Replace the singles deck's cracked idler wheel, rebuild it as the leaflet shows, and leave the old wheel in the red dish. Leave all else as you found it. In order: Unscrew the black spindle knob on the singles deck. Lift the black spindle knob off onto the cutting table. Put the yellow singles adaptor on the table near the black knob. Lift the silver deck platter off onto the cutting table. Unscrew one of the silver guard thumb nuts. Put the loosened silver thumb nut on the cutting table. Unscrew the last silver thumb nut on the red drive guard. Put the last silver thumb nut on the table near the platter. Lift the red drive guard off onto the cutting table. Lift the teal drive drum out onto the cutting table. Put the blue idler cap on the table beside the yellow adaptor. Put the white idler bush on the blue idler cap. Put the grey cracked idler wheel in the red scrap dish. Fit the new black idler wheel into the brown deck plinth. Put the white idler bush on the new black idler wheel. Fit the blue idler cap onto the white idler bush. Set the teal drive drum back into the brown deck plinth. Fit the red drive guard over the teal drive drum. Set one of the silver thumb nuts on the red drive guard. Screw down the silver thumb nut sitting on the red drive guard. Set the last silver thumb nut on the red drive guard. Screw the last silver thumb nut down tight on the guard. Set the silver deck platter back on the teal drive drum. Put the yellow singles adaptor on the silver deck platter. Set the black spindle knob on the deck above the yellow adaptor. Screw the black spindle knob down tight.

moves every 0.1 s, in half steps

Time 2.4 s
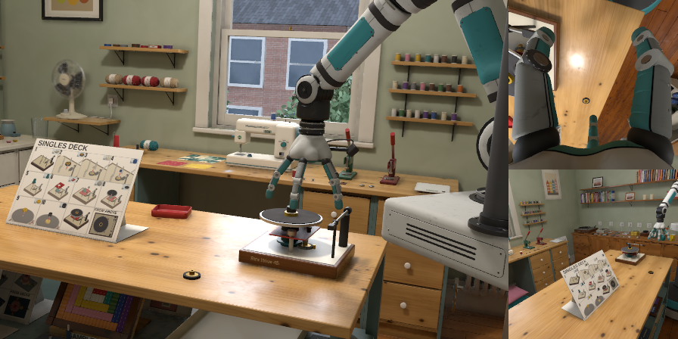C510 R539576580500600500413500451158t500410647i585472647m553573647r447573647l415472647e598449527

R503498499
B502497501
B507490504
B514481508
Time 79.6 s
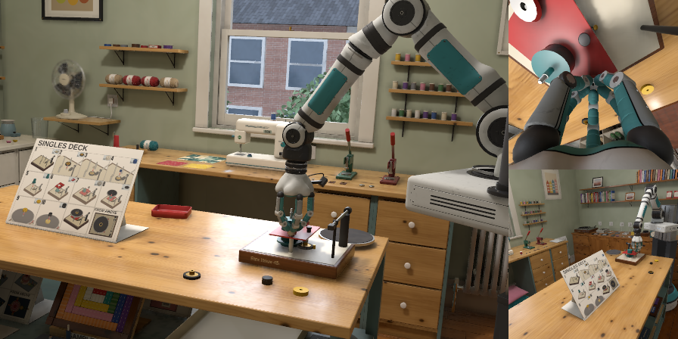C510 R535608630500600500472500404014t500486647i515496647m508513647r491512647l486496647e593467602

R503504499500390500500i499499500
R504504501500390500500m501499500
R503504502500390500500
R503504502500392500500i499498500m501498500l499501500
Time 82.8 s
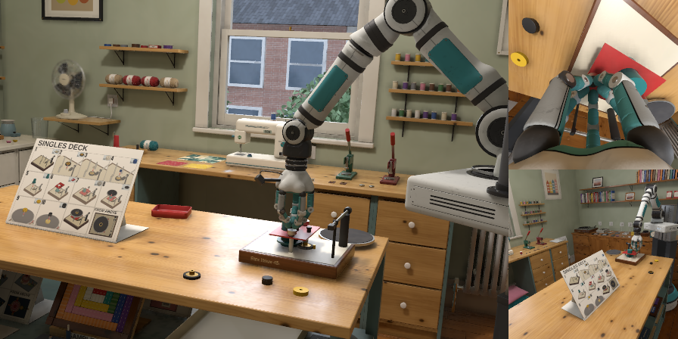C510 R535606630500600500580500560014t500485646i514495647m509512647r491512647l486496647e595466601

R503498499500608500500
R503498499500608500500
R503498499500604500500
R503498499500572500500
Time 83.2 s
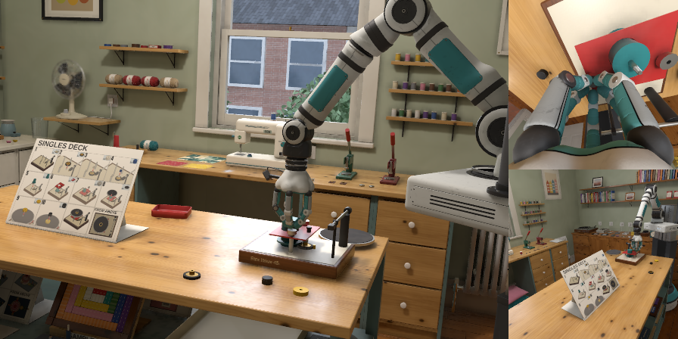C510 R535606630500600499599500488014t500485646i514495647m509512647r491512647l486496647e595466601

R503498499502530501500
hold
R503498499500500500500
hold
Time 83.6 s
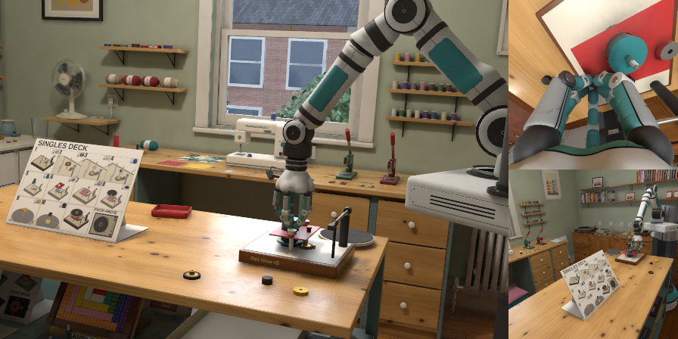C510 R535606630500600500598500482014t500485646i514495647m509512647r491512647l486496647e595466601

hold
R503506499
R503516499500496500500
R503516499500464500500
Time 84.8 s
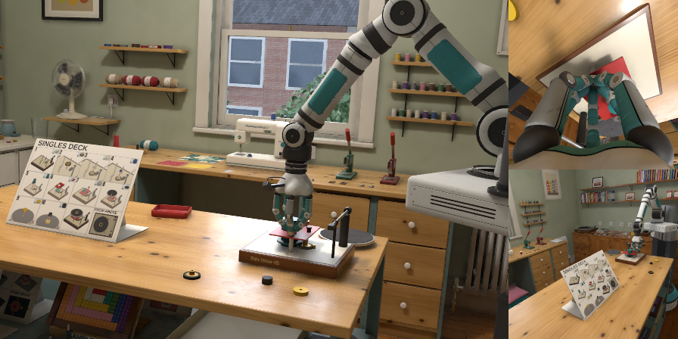C510 R535608630500600500518500598014t500485647i514496646m508512647r491512647l486495646e593467602

R503504499500390500500
R503504499500390500500
R503504499500392500500
R503504499500392500500i499500500l499501500
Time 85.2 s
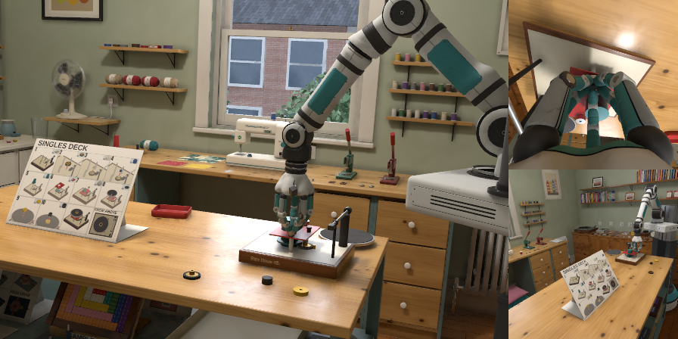C510 R535608630500600500442500581014t500485647i514495646m509512646r491512647l486495646e593467602

R503504499500390500500
R503504499500390500500r502501500
R503504499500390500500
R504504501500392500500
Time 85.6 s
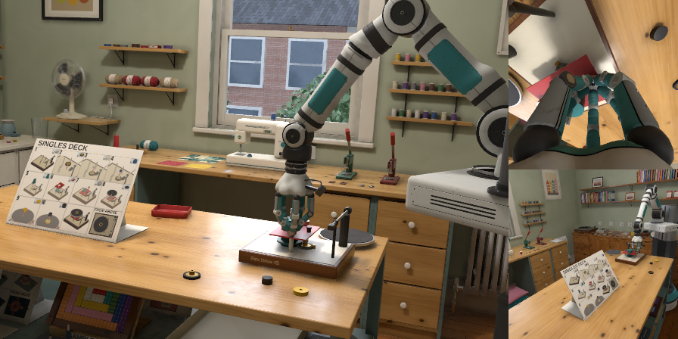C510 R535608630500600501401500514014t500485647i514495647m508512646r492512647l486496646e593467602

R504504501500392500500
R503504499500390500500
R503504499500390500500
R503504499500392500500i499500500
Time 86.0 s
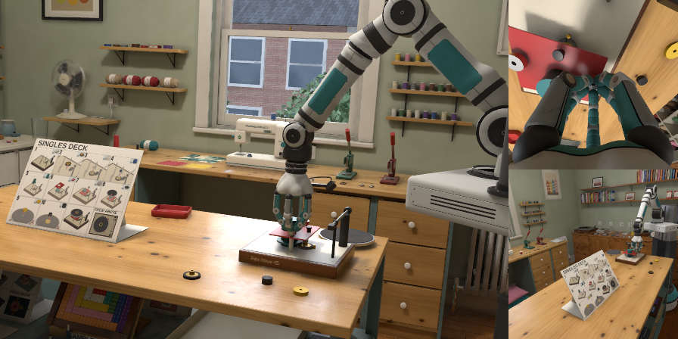C510 R535608630500600500421500439014t500485647i514495647m509512646r492512647l486496646e594467602

R502504501500392500500l500499500
R502504501500390500500m501499500
R504504501500390500500
R504504501500392500500t500499500
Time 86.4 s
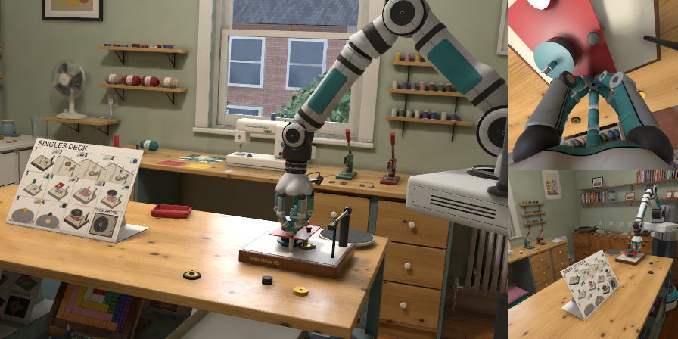C510 R535608630500600500489500401014t500486646i514496647m509512647r492512647l486495646e593467602

R503504499500392500500
R503504499500390500500r500500501
R503504499500390500500
R502500501499404502500t500500501
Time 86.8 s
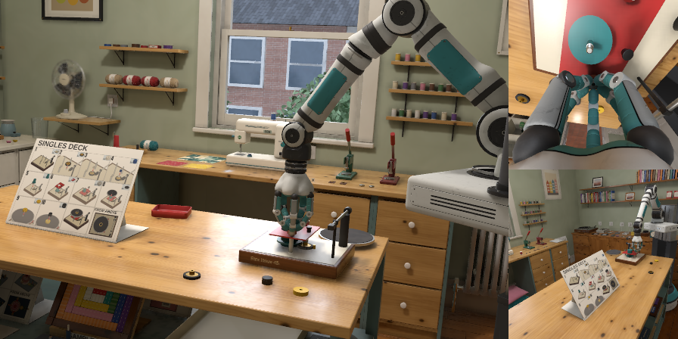C510 R535608630501600500563499422014t500485646i515496647m509512647r492512647l486495646e593467602

R503492502499444502500t500500501r500501500
R503484502502494501500i498499500m501498500r500501500
R503484499502550501500i500499500m500499500
R504492498500590500500t500500499m499500500
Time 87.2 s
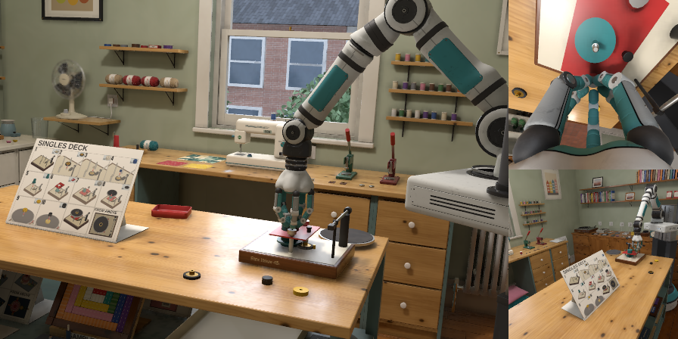C510 R535606630500600500554500416014t500485647i513495647m510511647r492512647l486495646e595466601

R503498499500606500500i501500500m499501500
R502498501500608500500r500499500
R503498499500608500500
R503498499500608500500
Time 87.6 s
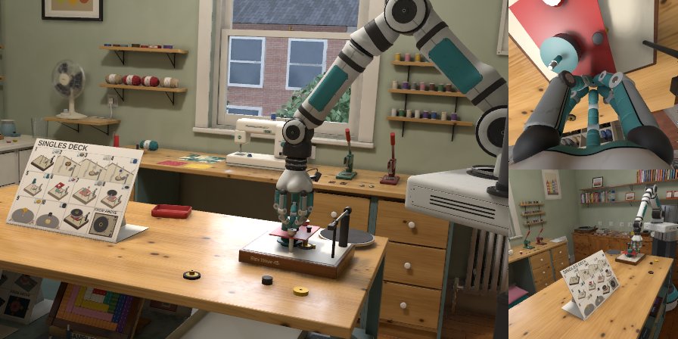C510 R535606630500600500477500403014t500485646i514495647m509512647r492512647l486495646e595466601

R503498499500608500500
R503498499500608500500
R503498499500606500500
R503498499500606500500
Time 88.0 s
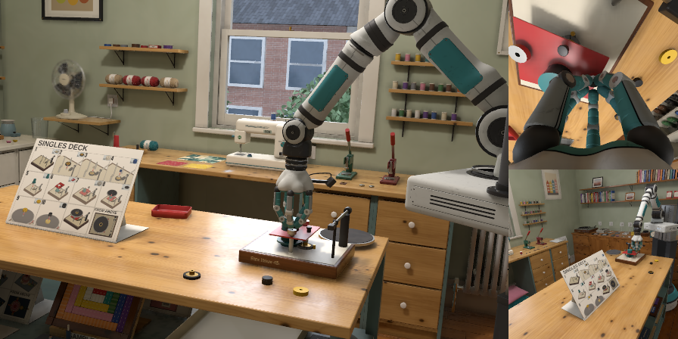C510 R535606630500600500415500448013t500485646i514495647m509512647r492512647l486495646e595466601

R503498499500608500500
R503500499500608500500
R503500499500608500500
R503498499500608500500
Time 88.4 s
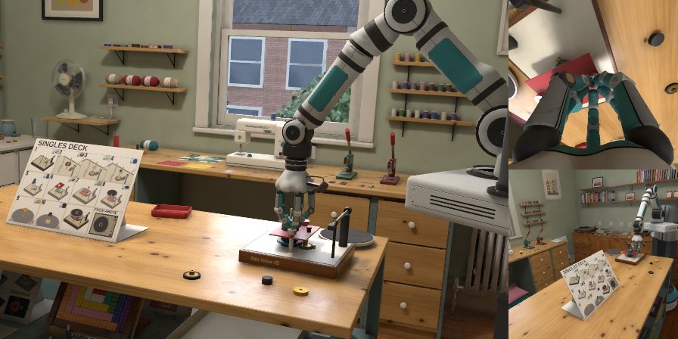C510 R535606630500600500403500525013t500485646i514495647m509512647r492512647l486495646e595466601

R503498499500608500500
R503498499500608500500
R503498499500608500500
R502498501502608501500
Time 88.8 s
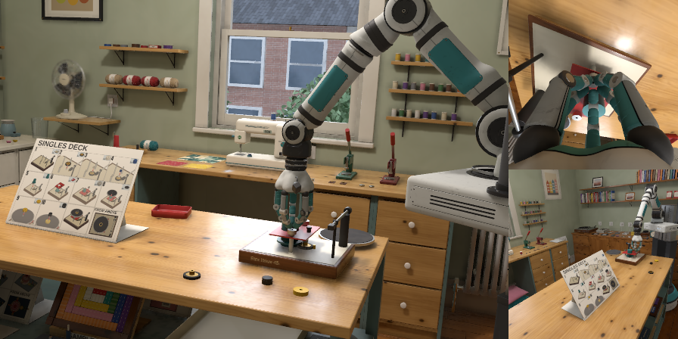C510 R535606630501600500451500587013t500485646i514495647m509512647r492512647l486495646e595466601

R502498501502608501500
R504498501500606500500
R504498501499606502500
R503498499500608500500
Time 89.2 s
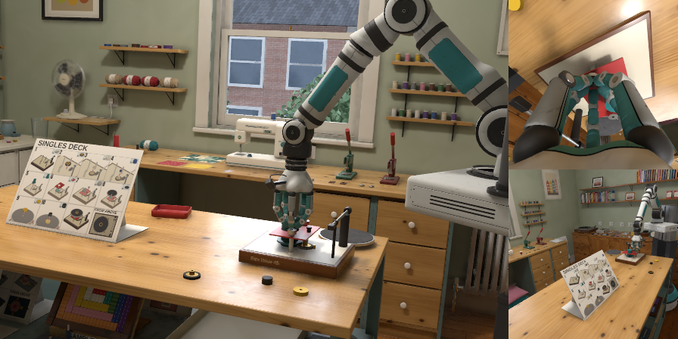C510 R535606630500600500528500596013t500485646i514495647m509512647r492512647l486495646e595466601

R503498499500608500500
R503498499500608500500
R503498499500608500500
R503498499500608500500
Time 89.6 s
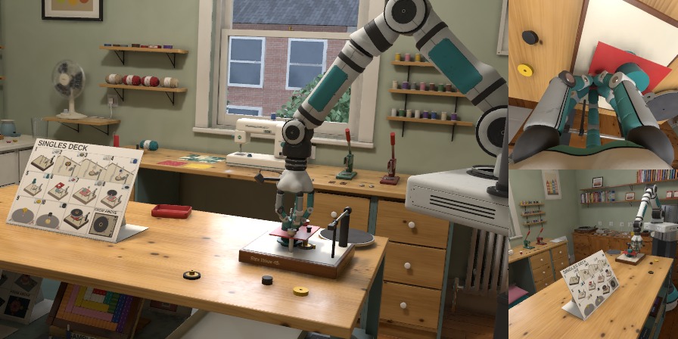C510 R535606630501600500589500546013t500485646i514495647m509512647r492512647l486495646e595466601

R503498499502608501500
R503498499502606501500
R503498499500580500500
R503498499500538500500
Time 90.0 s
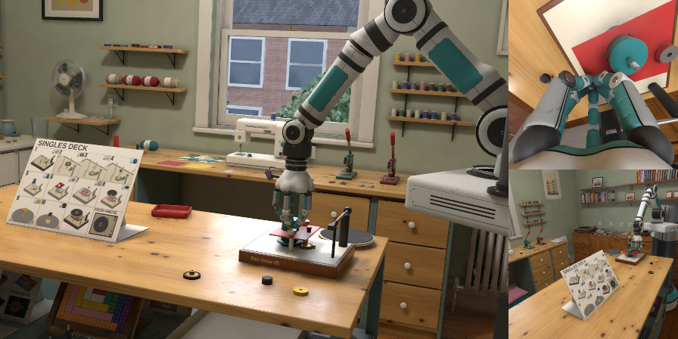C510 R535606630500600500599500483013t500485646i514495647m509512647r492512647l486495646e595466601

hold
hold
R503508499
R503518499500492500500
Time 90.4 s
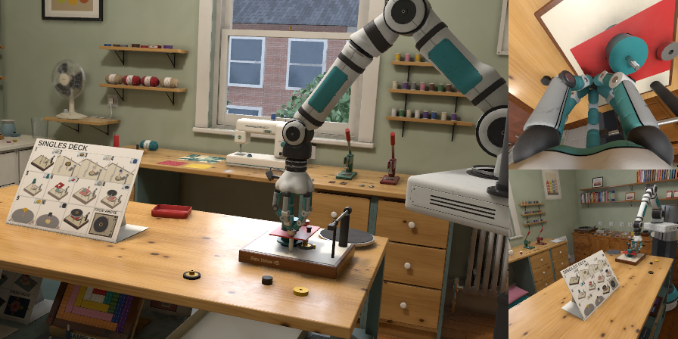C510 R535608630500600500598500482013t500485646i514495647m509512647r492511647l486495646e594466601

R503514499500456500500
R502506501499418502500
R502506501499400502500r499502501
R501504503502396501500r499503501
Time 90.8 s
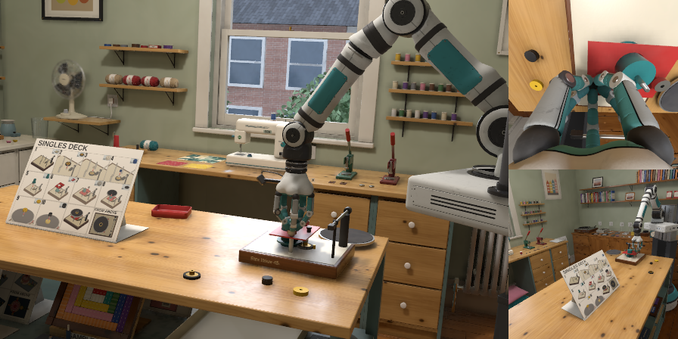C510 R535608630500600499592500539013t500485646i514495647m509512647r491510645l486495646e594467602

R502504501502394501500r499504502
R502504501500394500500
R502504501500394500500r500504502
R502504501499394502500r500505502
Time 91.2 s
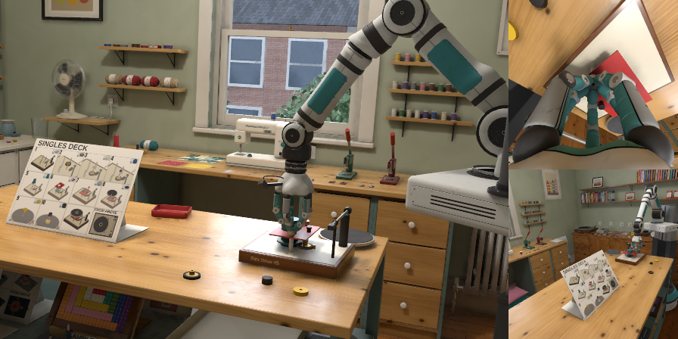C510 R535608630501600500538499593013t500485646i514495647m509512647r491510645l486495646e593467602

R503504499499394502500r500505503
R503504499500394500500r500506503
R503504499500394500500i500501500m499500500
R503504499500394500500r500507503
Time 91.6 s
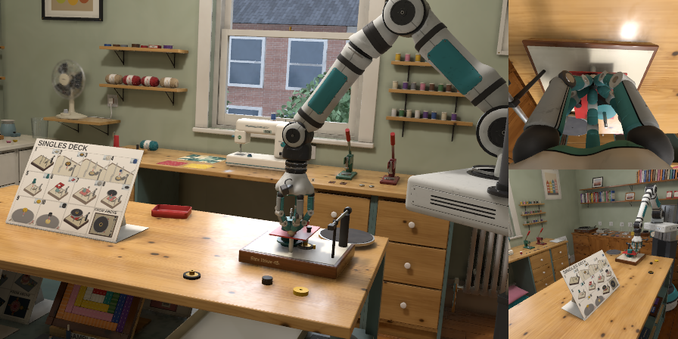C510 R535608630500600501471499596013t500485646i514495647m509512647r491510645l486495646e594467602

R503504499498394499500
R503504499498394499500r500508504
R503504499499394502500
R503504499499394502500
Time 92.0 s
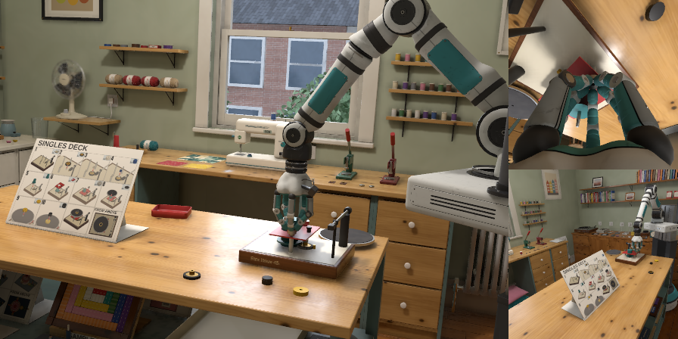C510 R535608630499600500408499540013t500485646i514496647m509512647r491510646l486495646e594467602

R503506499500396500500r500508504
R503506499501396498500m500499499r500509503
R503506499501394498500r500509504
R503506499498394499500i499500500
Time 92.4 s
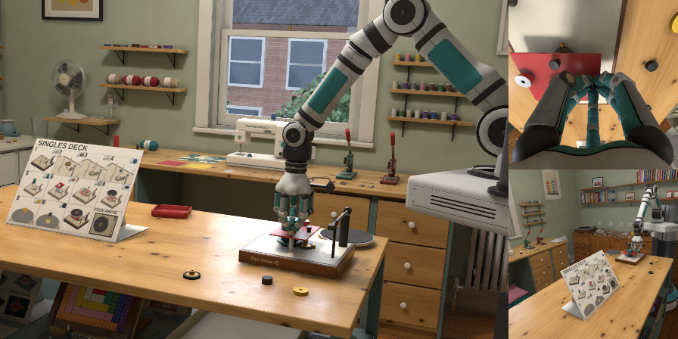C510 R535608630500600501406500465013t500485646i515496647m509512647r492510646l486495646e594467602

R504506498498394499500r499510504
R504506498500394500500
R504506498500394500500
R506506499500394500500m499499499
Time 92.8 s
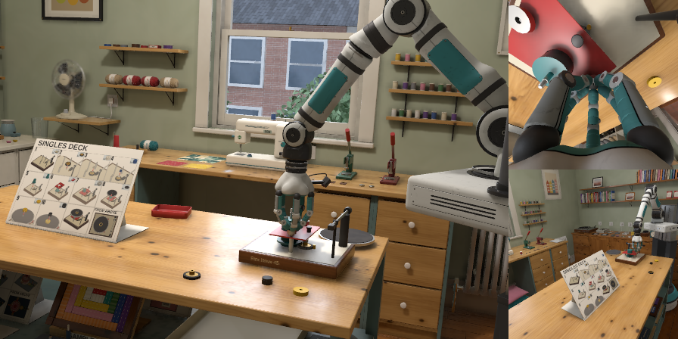C510 R535608630499600500458500409014t500485646i514496647m509513647r492511646l486495646e594467602

R506506499501394498500i499499499
R506506499501394498500m498498499r498510503
R504506498500394500500i499498500r498509503
R504506501500396500500m498497499
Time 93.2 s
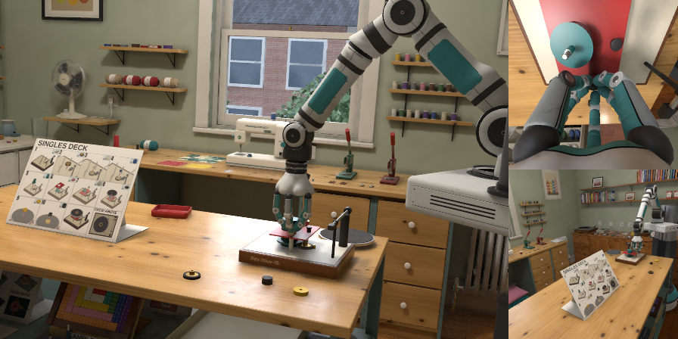C510 R535608630500600500533500406018t500485646i514495646m509512646r491519649l486494646e594467602

R503498499500414500500r499498500
R503488499500454500500r500493498
R503484499r501492497l500501500
Ri501501500
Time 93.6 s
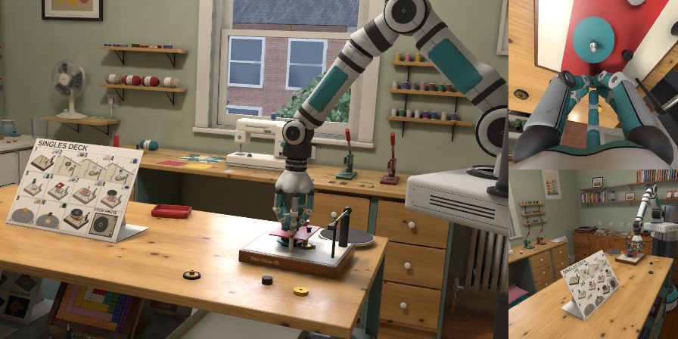C510 R535606630500600500559500419014t500485646i513495646m508511646r491513647l486495646e595466601

Rm501500500
Rm501501500
Rm501501501
Rt500497500i504499500m503504500r498503500l497499500
Rt500493500i507498500m505507500r496506500l494498500
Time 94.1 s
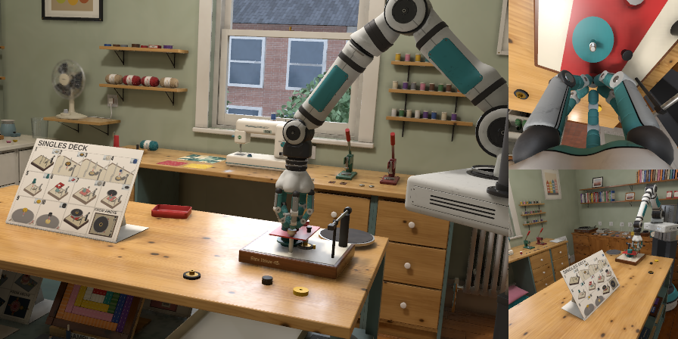C510 R535606630500600500559500419015t500484646i515495646m509512646r491512646l485495646e595466601

Rt500490500i510497500m506509500r494508500l490497500
Rt500491500i509497500r494507500
hold
Rm502503500
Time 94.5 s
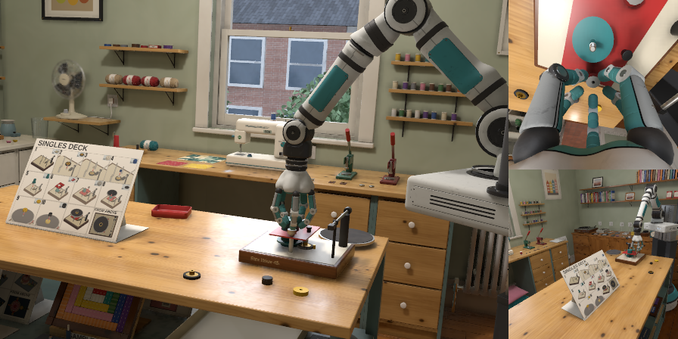C510 R535606630500600500559500419035t500474646i525492646m515520646r485520646l476492646e595466601

R503502499
R503514499m501501500
R502520501
R502520501
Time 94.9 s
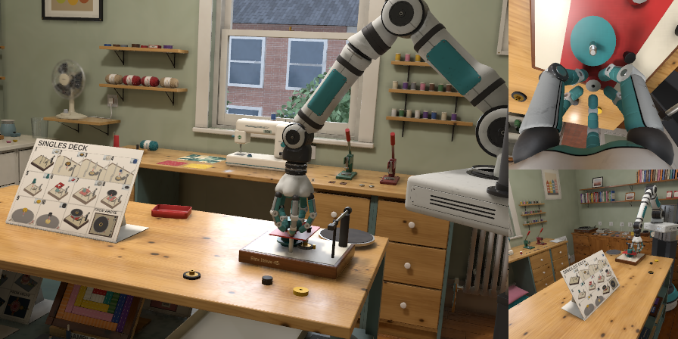C510 R535609630500600500559500419037t500473646i526492646m516522646r484521646l475492646e593467602

R503512499
hold
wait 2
Rt500502500i498501500m499498500r502498500l503501500
Rt500506500i494502500m497495500r504495500l506502500
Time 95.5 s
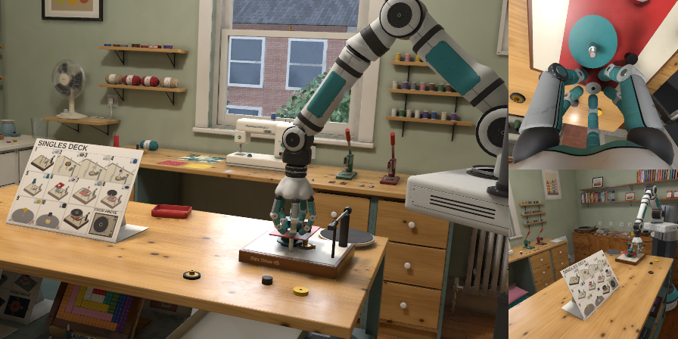C510 R535611630500600500559500419037t500473646i526492646m516521646r484521646l475492646e592468602

Rt500509500i491503500m495493500r506493500l509503500
Ri493502500r503496500l505501500
Ri495501500r503496500l505501500
Rt500501499i498500499r502497499l503501499
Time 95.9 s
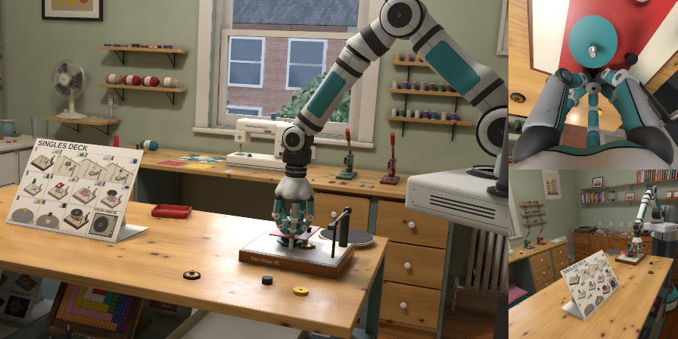C510 R535611630500600500559500419024t500480647i519494647m512516647r488517647l482494647e592468602

Rt500506497i491503495m495493495r506491495l510503495
Rt500511494i485505491m491487491r510486490l516505490
Rt500513493i483506490m489485490r511484489l518506489
R502496501m490486491
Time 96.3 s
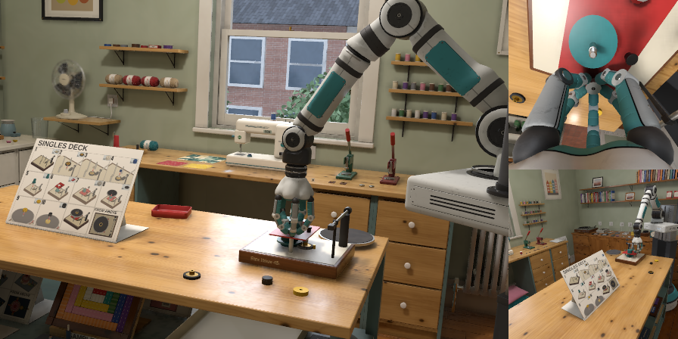C510 R535611630500600500559500419021t500481646i518494646m511515646r490515646l484494646e592468602

R503494499
R503492499
hold
hold
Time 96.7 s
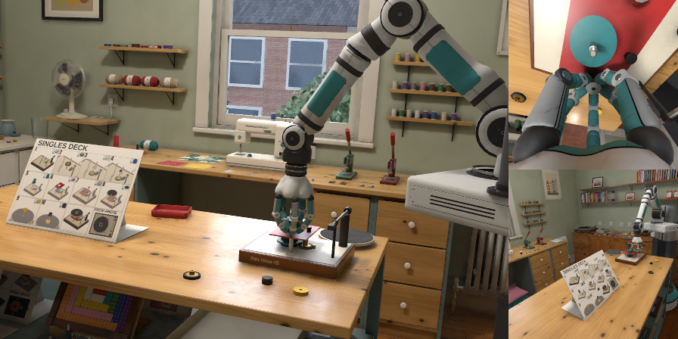C510 R535610630500600500559500419021t500481646i517494646m511515646r490515646l483494646e593468602

hold
R503484499
R503468499
R497458493
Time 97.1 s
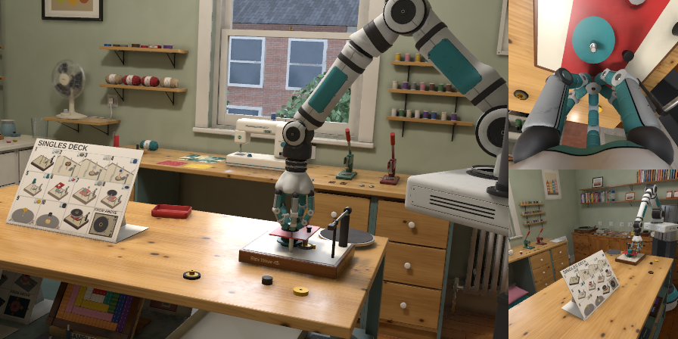C510 R535607630500600500559500419021t500481646i517494646m511515646r490515646l483494646e594466601

R487458484
R466476465
R445498446m492486491r509485490
R431520435
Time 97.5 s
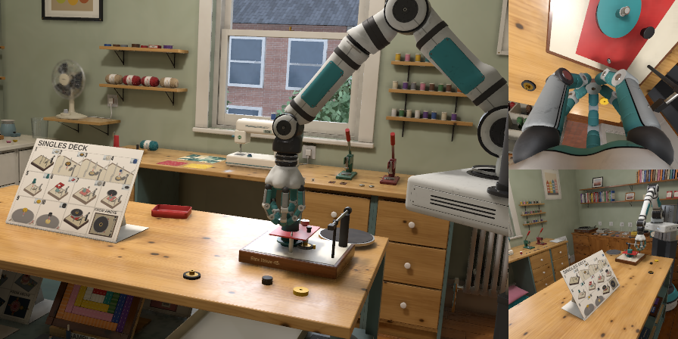C510 R525603621500600500559500419021t500481646i517494646m511515646r490515646l483494646e593466597

R427530430
R428538431
R430544432
R432550433
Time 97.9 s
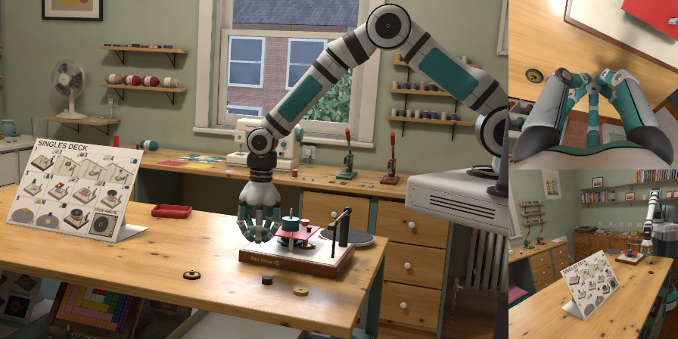C510 R511611608501600500559500419021t500481646i517494646m511515646r490515646l483494646e581476591

R433552434
R440558438r508484490
R447564446
R466562465
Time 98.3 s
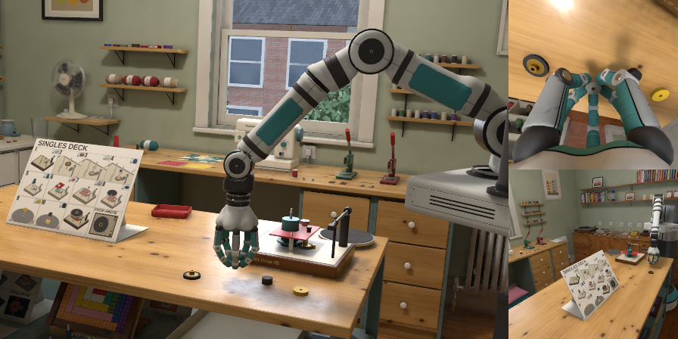C510 R497626594501600500559500420021t500481646i517494646m511515646r489515646l483494646e571490585

R484554484
R498536496
R503520499
R503506499
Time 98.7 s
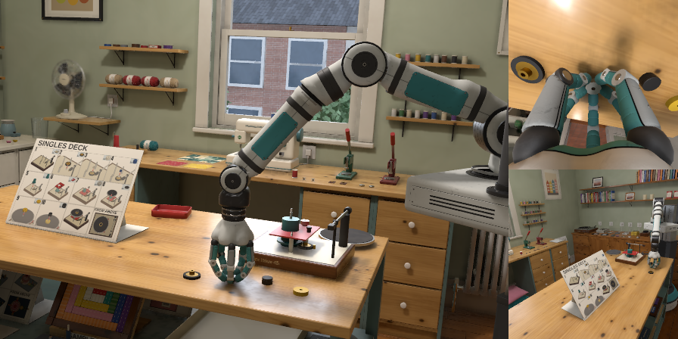C510 R496633593500600500559500419021t500481646i517494646m511515646r489515646l484494646e567497584

hold
hold
Rt500510495i488505493m494489494r506488493l513505493
Rt500503498i496502498m498496498r502496498l504502498
Rt500499500i501500500m500501500r500501500l499500500
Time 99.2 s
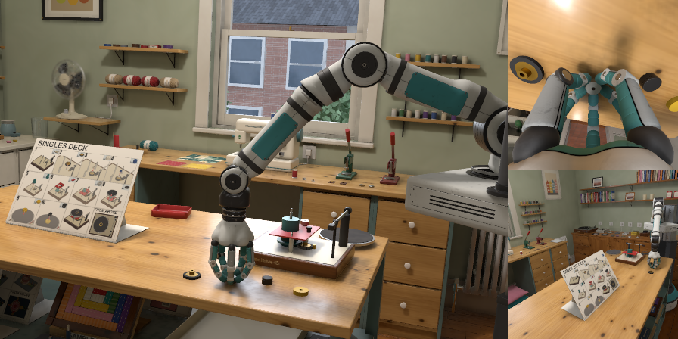C510 R496633592500600500559500419022t500481646i518494646m511515646r489515646l483494646e567498584

hold
Rt500499500m500500499r499500500
Ri501500500m501500500r499500500l499500500
Rt500497500i503499500m502502500r498502500l497499500
Rt500494500i506498500m504505500r496505500l493498500
Rt500495500
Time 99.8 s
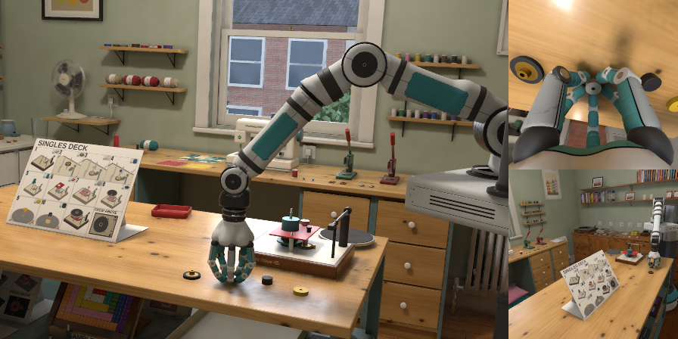C510 R496633593500600500559500419030t500477646i521493646m513518646r487518647l479493647e567498584

hold
Rr499501500
R503488499
R503478499
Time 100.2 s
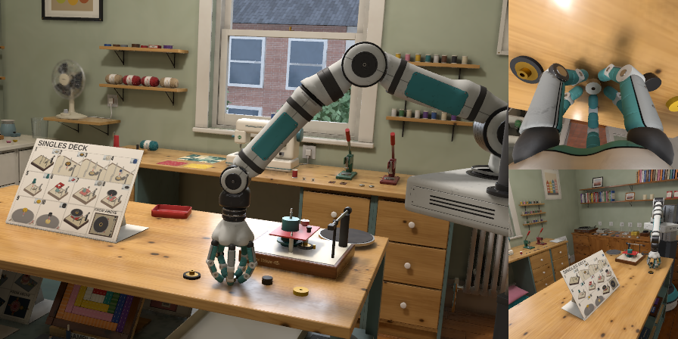C510 R496633593500600500559500419037t500474646i525492646m516521646r484521647l475492647e567497584

R502468501
R503464499
R503476499
R503490499
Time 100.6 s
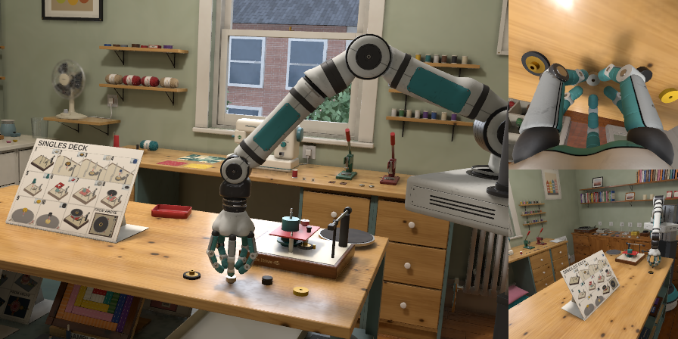C510 R496627592500600500559500419037t500474646i525492646m516521646r484521647l475492647e569493584

hold
hold
R505474503500508500500t500503500i497501500m499498500r502497500l503501500
R511452509500522500500t500506500i494502500m496495500r504494500l507502500
R521444523500556500500t500509500i491503500m495493500r506492500l510503500
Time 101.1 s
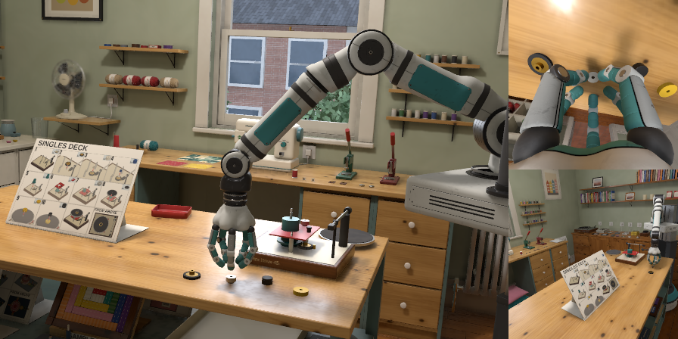C510 R496622593500600500553500415033t500476646i523493647m515520646r486519647l477492647e571489584

R530450534500586500500t500505500i495502500m494492500r504496500l505502500
R534456542500602500500t500505500i495502500m497496500r504495500l506502500
R536460543500608500500t500504500i496501500m497496500
R536464543500610500500t500503499i495501498m498497498r503495497l506502497
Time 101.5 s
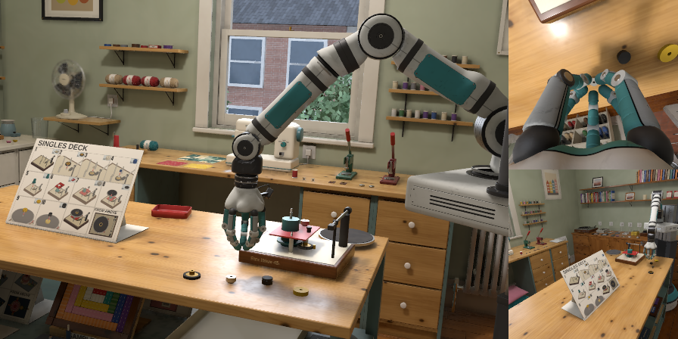C510 R503613602499600500485500401017t500483647i517495647m510514646r490513647l484495647e577480588

R534466542498610499500t500501500i498500499m499499500r501499499l502501499
R536470543498610499500t500501500i499500500
R536470543501608498500i500500501m500500501r499501501
R537472542501608498500
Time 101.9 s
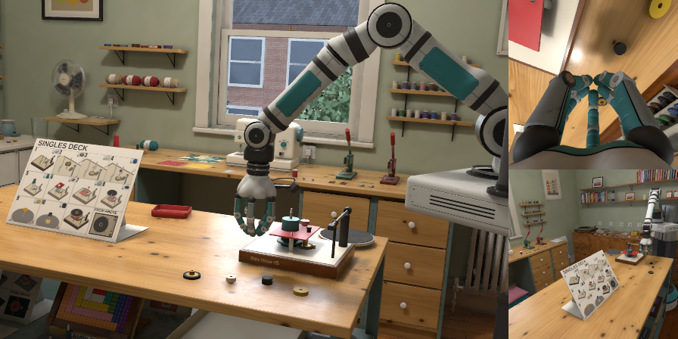C510 R510606611500600500418500443014t500485646i514495646m509512646r492512646l486496646e583474592

R537472542500610500500
R536474543500610500500
R536474543500610500500
R536474543500610500500
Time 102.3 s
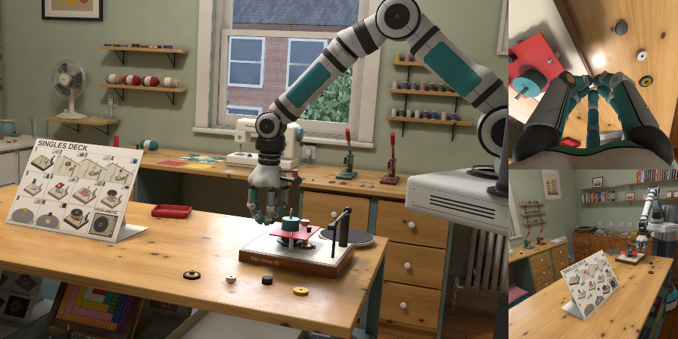C510 R516602619500600500401500511014t500486646i514495647m509512647r491512646l486496646e589469596

R536476543500610500500
R536476543500610500500
R537478542500608500500
R536478543500608500500
